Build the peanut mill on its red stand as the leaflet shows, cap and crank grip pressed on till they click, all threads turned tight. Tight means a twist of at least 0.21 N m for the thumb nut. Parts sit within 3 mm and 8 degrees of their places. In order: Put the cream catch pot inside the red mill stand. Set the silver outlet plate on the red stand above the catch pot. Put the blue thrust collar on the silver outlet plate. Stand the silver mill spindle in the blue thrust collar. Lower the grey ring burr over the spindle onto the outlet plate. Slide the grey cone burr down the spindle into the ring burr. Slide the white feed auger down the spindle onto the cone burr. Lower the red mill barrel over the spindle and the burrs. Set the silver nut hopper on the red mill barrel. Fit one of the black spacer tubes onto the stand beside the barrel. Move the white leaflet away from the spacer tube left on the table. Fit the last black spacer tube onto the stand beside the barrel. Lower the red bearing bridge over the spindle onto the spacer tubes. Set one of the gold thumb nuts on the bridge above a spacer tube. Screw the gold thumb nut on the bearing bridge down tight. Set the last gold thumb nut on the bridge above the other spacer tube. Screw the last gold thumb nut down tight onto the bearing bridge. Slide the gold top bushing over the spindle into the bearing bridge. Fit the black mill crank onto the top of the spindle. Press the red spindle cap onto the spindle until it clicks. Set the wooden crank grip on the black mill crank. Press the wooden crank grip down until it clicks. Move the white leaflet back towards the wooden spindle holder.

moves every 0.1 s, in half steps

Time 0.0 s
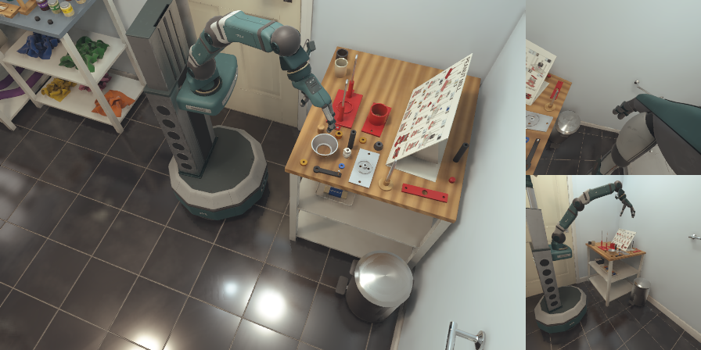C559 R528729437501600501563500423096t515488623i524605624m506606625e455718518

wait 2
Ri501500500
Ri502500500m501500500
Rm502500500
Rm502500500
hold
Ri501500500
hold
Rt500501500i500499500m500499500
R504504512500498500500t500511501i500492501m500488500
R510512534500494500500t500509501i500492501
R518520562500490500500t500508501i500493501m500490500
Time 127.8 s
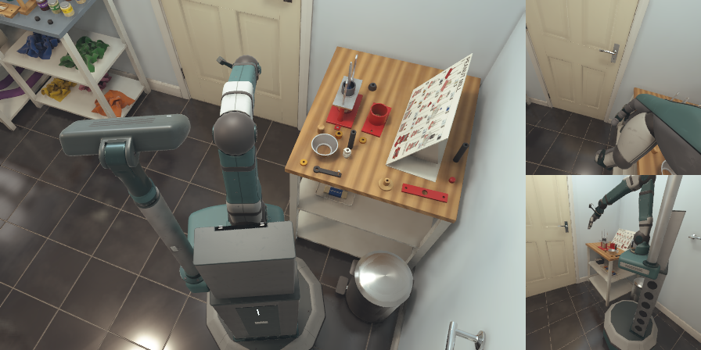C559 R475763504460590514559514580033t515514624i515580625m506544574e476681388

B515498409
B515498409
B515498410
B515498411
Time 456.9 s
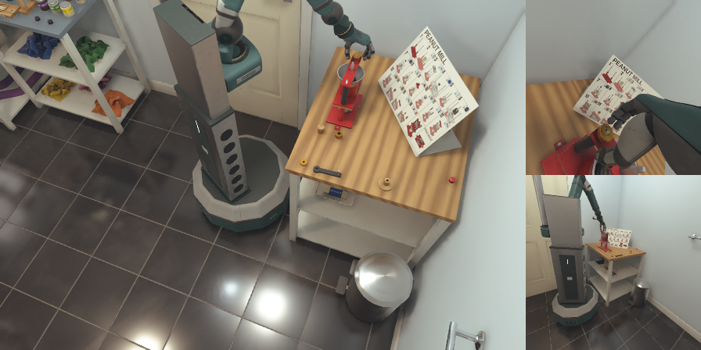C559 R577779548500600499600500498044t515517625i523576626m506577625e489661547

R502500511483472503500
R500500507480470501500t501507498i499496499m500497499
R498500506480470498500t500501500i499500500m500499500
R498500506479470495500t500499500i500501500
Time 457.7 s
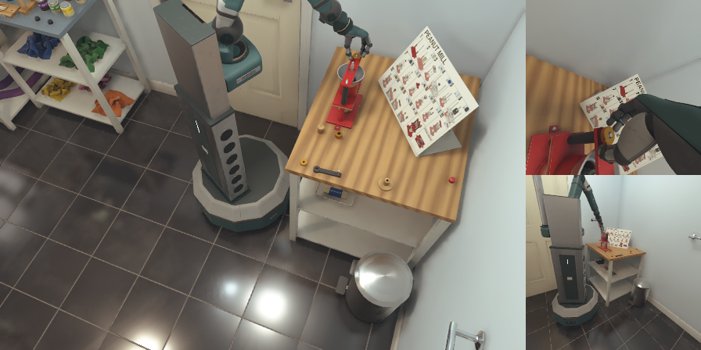C559 R577779549510595472592502538035t515522624i524572625m506572625e488661549

R496502502483478493500
hold
hold
hold
R500500500500500500500t500505500i500495500m500495500
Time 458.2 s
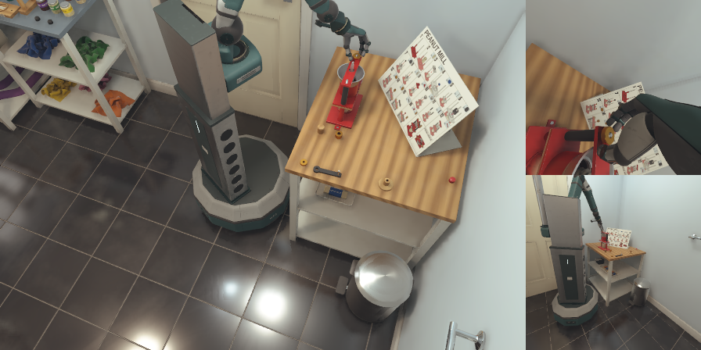C559 R577779549516593466588502547035t515522624i524572625m506572625e488661549

hold
Ri500495500
Rt500504500i500495500m500495500
Rt500504500i500499500m500498500
Rt501506499i499496499m500497499
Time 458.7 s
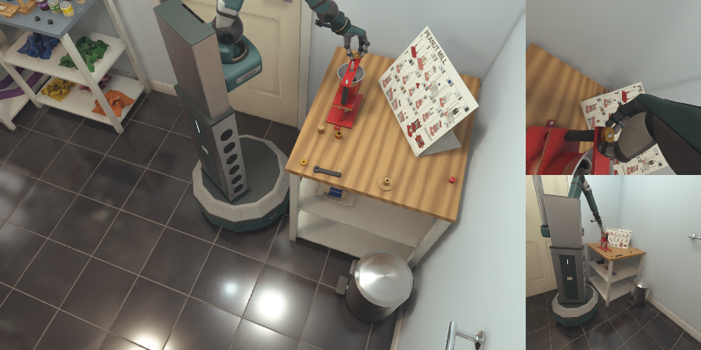C559 R577779549516593466588502547024t515528624i524567626m506567625e488661549

R500500500t502521493i498489497m500491496
Rt504534485i497482493m499484492
R500500500506506502500t504537482i497480492m499482491
R503498500514518505500t504537482i497479492m499481491
R504498498520526509500t504537483m500481492
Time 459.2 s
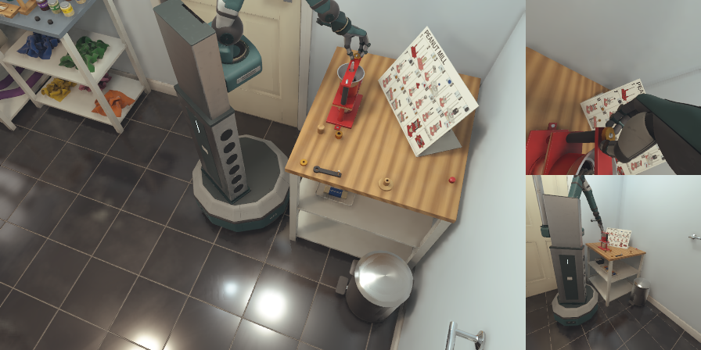C559 R577779549511595471592502540021t514530624i523565625m505566624e488661549

R505498496523530509500i498480493
R503498495521532508500t506537482
R502498494523532506500
R502498494521532505500
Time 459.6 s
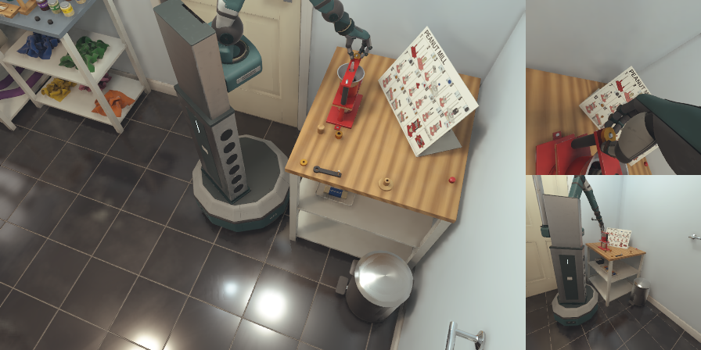C559 R577779549501599485598502519020t512530624i525563625m506566624e489661548

R502498494522532503500
R502498494520532502500
R502498494522532501500t511537482
R502498494523532499500
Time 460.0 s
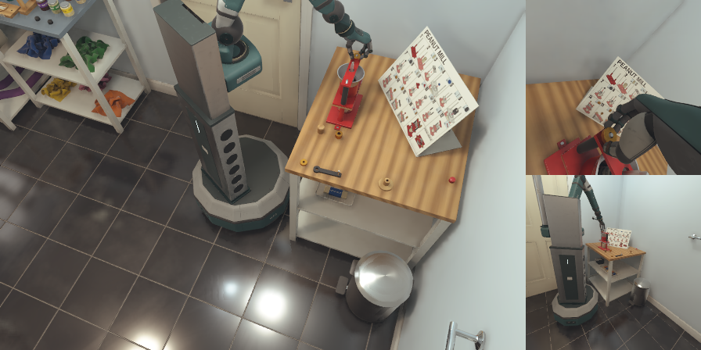C559 R577780549498600500600502497018t508531623i526562625m506566624e489662548

R500498493521534498500t514537483
R500498493521532498500
R500498493522532496500t517537482m499480491
R499500492523534495500
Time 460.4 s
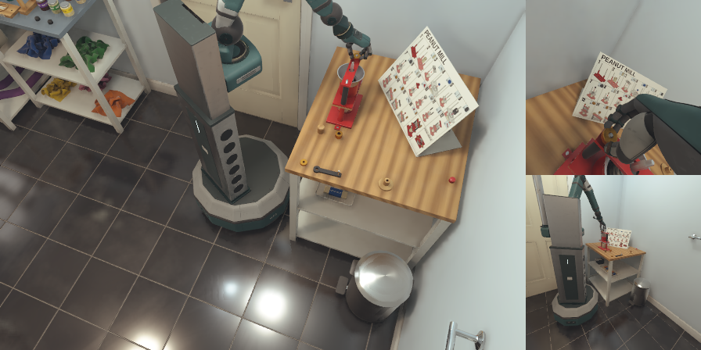C559 R577779549502599515597502475018t507531623i526562625m507566624e489661547

R497500493522534493500t519537482
R497500493522532493500
R497500493523532492500
R498500496519524491500t519537481i495481492
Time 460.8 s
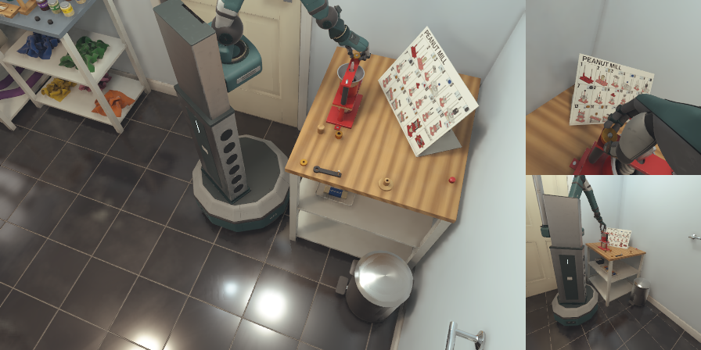C559 R577779549513595529589502455018t508531623i526562625m508566624e488661547

hold
R500502497503504500500t521537481m497479491
hold
R501502498502502501500
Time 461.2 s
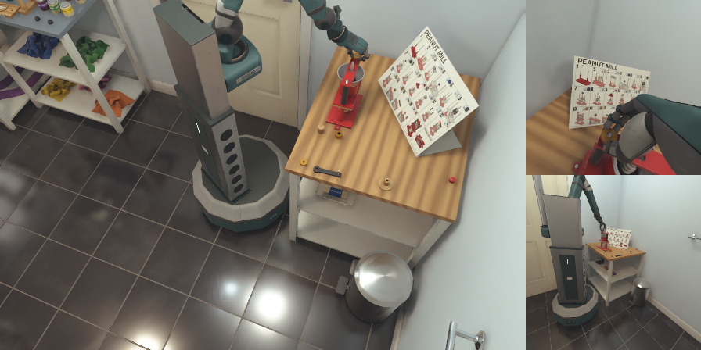C559 R577779549515594531588501452018t510531623i526561624m506566625e488661547

Rt520538481
hold
Rt512521493i497491497m500489496
Rt499500500i500501500m500499500
Rt500498500i500502500m500502500
Rt500497500i500504500m500504500
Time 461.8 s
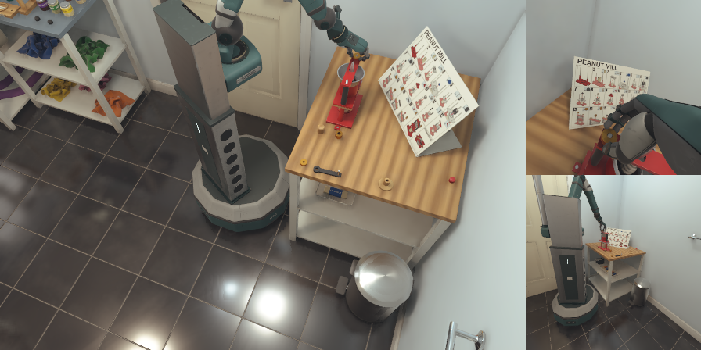C559 R577779549515594531588502452022t508528623i526562624m506567625e488661547

R500504497t503492500i500509500m500508500
Rt506492500i500510500m500509500
Rt506494501i498507501m500509501
Rt504499501i498502501m500499501
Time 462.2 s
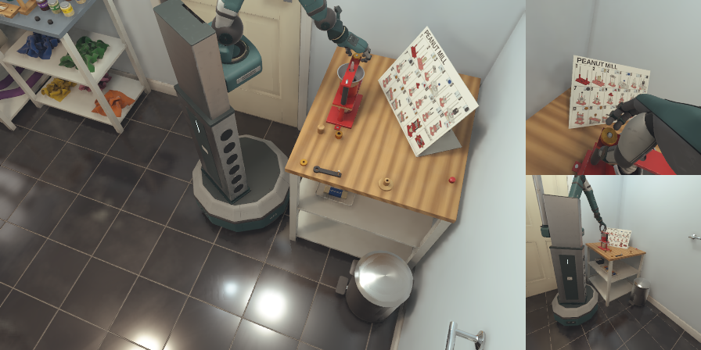C559 R577779548515594531588502452039t513521624i526572625m506576625e488661547

R500500500494494501500
R500498500487482505500i499499500m500495500
R502498501480474511500
R503498502479470509500
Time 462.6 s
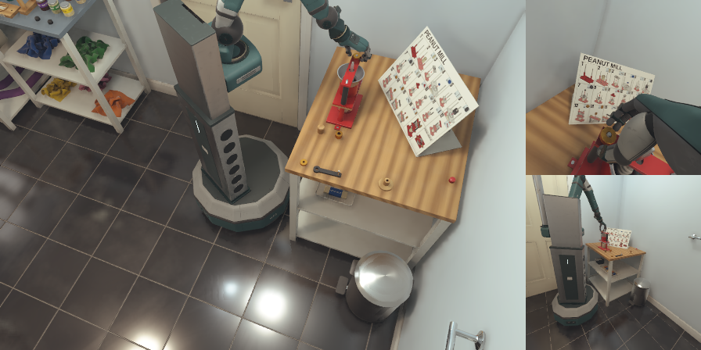C559 R577779548509597525592502461036t515521625i524572625m506572625e488661547

R502500504477468508500
R502500504478468507500
R501500506479468505500
R501498506479468502500
